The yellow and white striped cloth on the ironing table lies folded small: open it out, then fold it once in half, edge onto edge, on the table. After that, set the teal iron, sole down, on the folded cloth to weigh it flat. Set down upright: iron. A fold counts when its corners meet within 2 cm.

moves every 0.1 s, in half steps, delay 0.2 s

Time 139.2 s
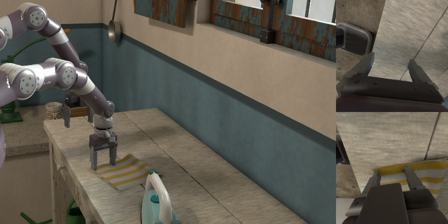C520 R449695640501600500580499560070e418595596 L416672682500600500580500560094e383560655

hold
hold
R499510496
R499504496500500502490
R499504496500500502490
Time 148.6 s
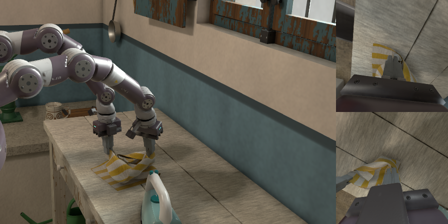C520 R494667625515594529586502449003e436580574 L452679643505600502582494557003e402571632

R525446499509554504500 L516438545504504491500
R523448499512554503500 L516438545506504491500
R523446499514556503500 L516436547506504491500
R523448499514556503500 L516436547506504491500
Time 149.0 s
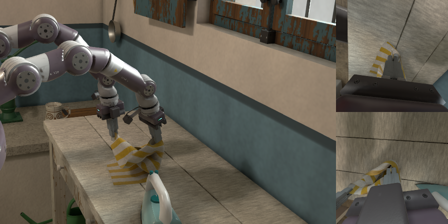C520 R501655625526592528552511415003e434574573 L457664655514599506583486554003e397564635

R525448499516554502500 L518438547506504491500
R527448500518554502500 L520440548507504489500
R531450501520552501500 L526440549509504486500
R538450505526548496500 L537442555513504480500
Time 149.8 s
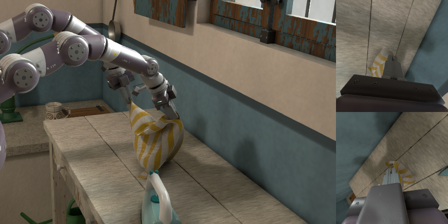C520 R517633627551579534483547414003e432569571 L474639680541589521577454544003e392559642

R555454512543536489500 L564446570524502465500
R555454512547534490500 L566444572526502465500
R555454512549532491500 L564446570526502465500
R555456512549530493500 L564446570524502465500
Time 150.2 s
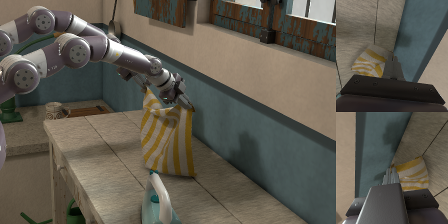C520 R528624630565564541469571437003e434571570 L487628694560573533565432533003e393562646

R553456512551528493500 L564446570524500465500
R553456512553526494500 L566444570527500463500
R547460511548520495500 L558452562524502468500
R526476504528510496500 L529474533513500480500
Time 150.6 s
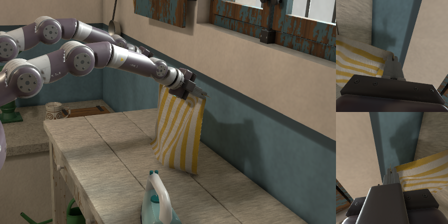C520 R542614633578542547462591481003e438578570 L503616712577545545543411516003e398574652

L506490508
R495494495
hold
hold
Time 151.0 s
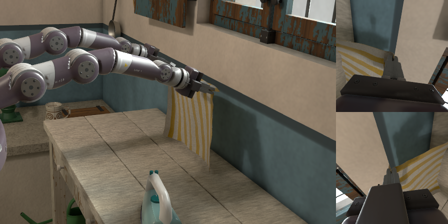C520 R544612634579537548463592489003e439581570 L506613715580539546537408513003e399580654

hold
R498500498 L496502499
L495500497502500500500
hold
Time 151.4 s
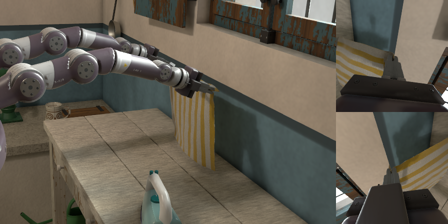C520 R545612634579538548463592489003e439581570 L506614715580539546537408513003e400580654

hold
hold
hold
hold
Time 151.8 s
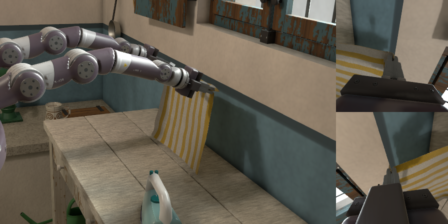C520 R544612634579538548463592489003e439581570 L506614715579539546538408513003e399580654

hold
hold
hold
hold
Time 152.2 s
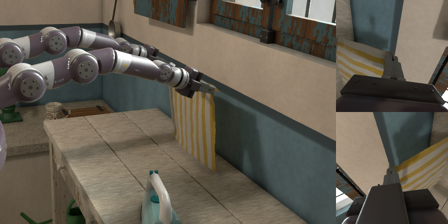C520 R544612634579538548463592489003e439581570 L506614715579539546538408513003e399580654

hold
hold
hold
hold
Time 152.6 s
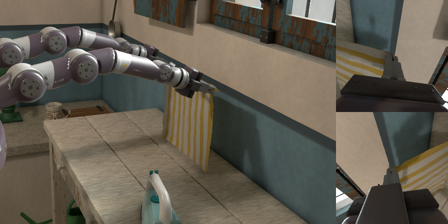C520 R545612634579538548463592489003e439581570 L506614715579539546538408513003e399580654

R480512487493500513500 L480510489491500514500
R462524479484500527500 L461524481484500527500
R448526474480500532500 L448524476482500533500
R441524472480500534500 L441524472482500535500
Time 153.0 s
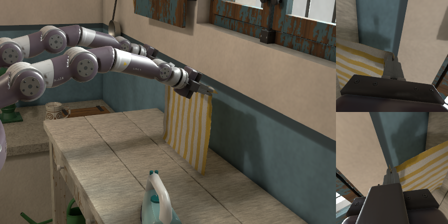C520 R541615632575547546455588483003e438577570 L502617713575550544547413518003e398577653

R437522469480500534500 L437520469480500532500
R432522466480500534500 L433522468480500534500
R426528463480500534500 L428530465482500535500
R421538461480500534500 L422538464482498533500
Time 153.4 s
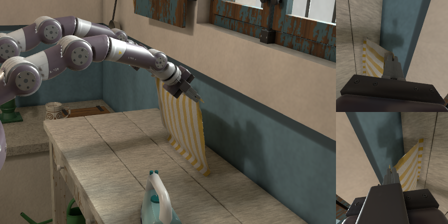C520 R528620626561570537435571472003e434569568 L489622707560572535566431529003e395569652

R415550458480500534500 L415548460483498531500
R411560457480500532500 L411558457483500531500
R413570458481500530500 L413568458483500531500
R415576458481500530500 L417578461483500529500
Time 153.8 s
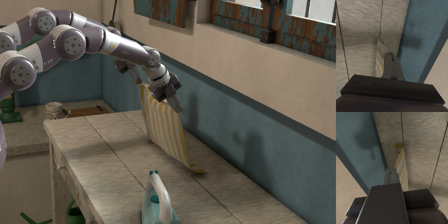C520 R511631617542587526421549464003e430562567 L472633698541587525580452537003e390561650

R421582461483500529500 L420584463484500527500
R424586462484500527500 L426584465486500526500
R426586463484500525500 L428584465486500526500
R426584463484500523500 L428586465486500524500
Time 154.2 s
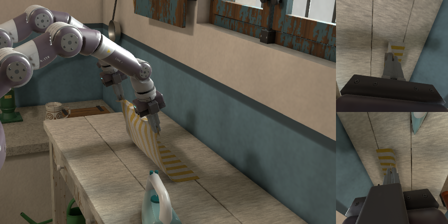C520 R494649609523596514413527459003e429562567 L455651691523596514587473541003e389561650

R428580465487500520500 L432582466487500520500
R432578466490500516500 L434578466490500516500
R436576467491500512500 L435576469493500513500
R438574467493500511500 L437574469493500511500
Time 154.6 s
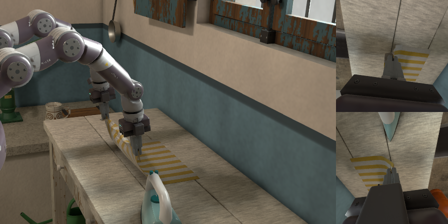C520 R477670601507600504410508457003e430566569 L438672682507600504590492543003e390566652

R438572467494500509500 L437574469494500509500
R441570470494500507500 L443572473496500509500
R461558481497500505500 L469562485
R484542490 L497548497
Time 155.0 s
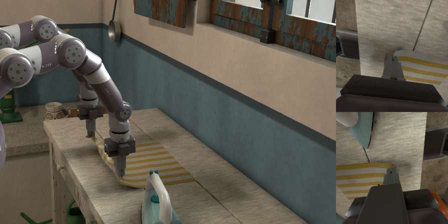C520 R465685596501600500410501457003e430572571 L426687677500600501590499543003e392572654

R495528495 L508540502
R495520495 L509532504
R493512496 L505524503
R491512494 L503516503
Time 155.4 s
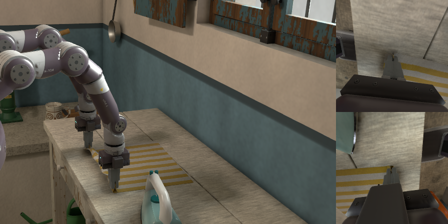C520 R463692595501600500410501457003e432577573 L427697677500600500590500543003e395580656

hold
L502508500
hold
hold
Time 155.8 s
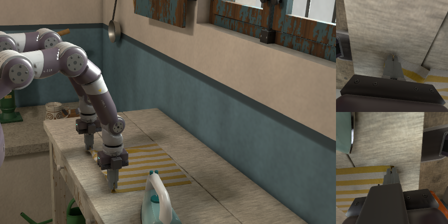C520 R462692595501600501410501457003e432577573 L427697677500600500590500543003e395582656

hold
R495510493498500502510 L489508495500500500514
R495510493498500502512 L477508491500500500532
R495508493 L471508485
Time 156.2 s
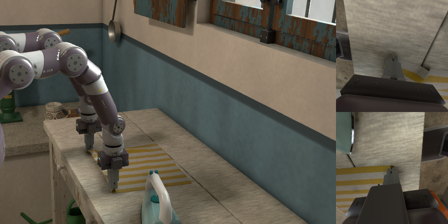C520 R462692595500600501410501457008e432577572 L427697677500600500590500543016e395582656

R497498497498500498508 L469508483500500500518
R492496498 L467508484
R494496499500500500507 L467508484500500500518
R496496499 L469506485
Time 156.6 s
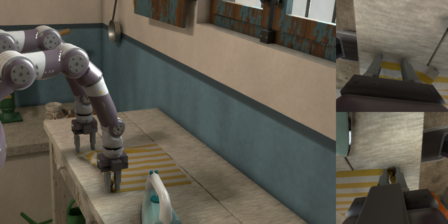C520 R462693594501600500410500457023e431577573 L422697675500600500590500543052e393579656

R497492503 L471506485
R495464521500502500500 L479506491
R493436541500504498496 L489506495
R486440562502510498500
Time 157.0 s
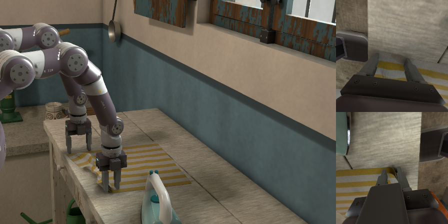C520 R461688597501600500409500458029e430575573 L417697672500600500590500543070e392577655

R480460578502514498497
R480478590504520499500
R476492595507524497496
R475496601507524497500
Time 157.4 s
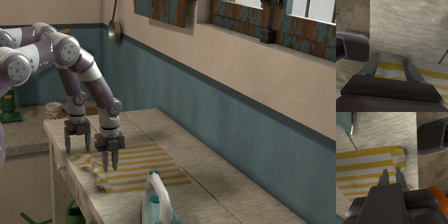C520 R457680615502600502405503470019e423571579 L417697672500600500590500543070e392577655

R475498601507524497497
R476502597509524498500
R478508587509520498500
R480522569506516499500
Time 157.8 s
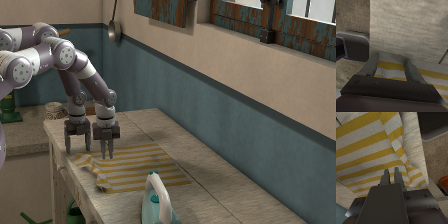C520 R452680636505600506401506487016e418578589 L417697672500600500590500543070e392577655

R482536551504510499500
R486546536
R487552520502502500500
R486542497500500502500
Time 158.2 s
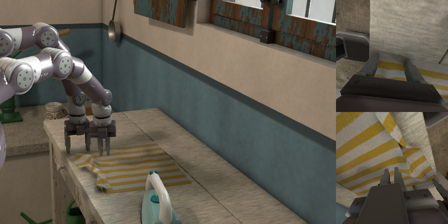C520 R449687647506600507400506494016e415589596 L417697672500600500590500543070e392577655

R486526472495500503500
R484514453493500505500
R484508443493498505500
R489502438493494505500
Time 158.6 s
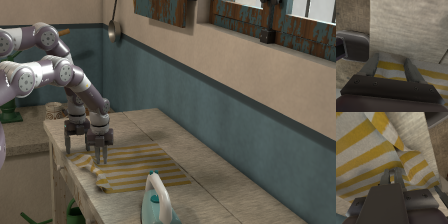C520 R445694641503600504400503494016e415591596 L417697672500600500590500543070e392577655

R493500431493490505500
R502500427495482503500
R511498425498474502500
R518498422498470500500
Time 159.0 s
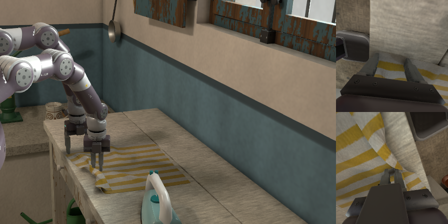C520 R445695626500600500402500483016e418585592 L417697672500600500590500543070e392577655

R520498422500468500497
R521498419500472500500
R519498416498478500500
R518498414498486500500
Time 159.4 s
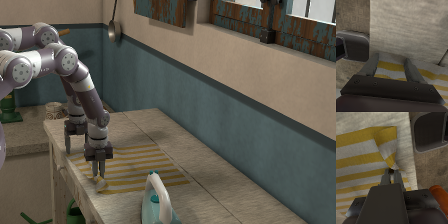C520 R449695608500600500408501462013e423579583 L417697672500600500590500543070e392577655

R518498412498494500500
R516500411
R517494418498500500503 L496500499
R524462458500500500500 L502468500
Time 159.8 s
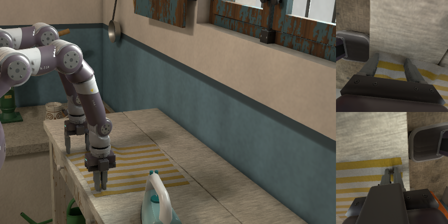C520 R453695589501600500410500457013e428575573 L417697672500600500590500543070e392577656

R534432502500500500510 L513432505502500498500
R547430527500500498500 L531422515503500497500
R559444538501500494515 L548436525503500495500
R572456545504500493500 L568448534506500493500
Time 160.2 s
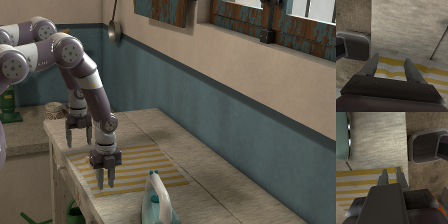C520 R460684588501600501410501457026e429568567 L420686674501600501590499543070e389569653

R577464550506500491515 L580456537506500491500
R579468551506500491500 L584460538504500491500
R578468553507500489514 L583458539507500489500
R578468553507500489500 L583458539507500489500
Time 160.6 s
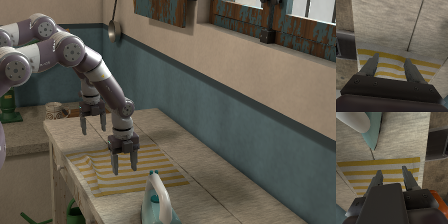C520 R479674600508600504410509457069e431570569 L440675683508600505590491543070e391569653

R571472547506500491500 L574462535506500491500
R543482528506500493500 L545478520
L515492505501500496500
hold
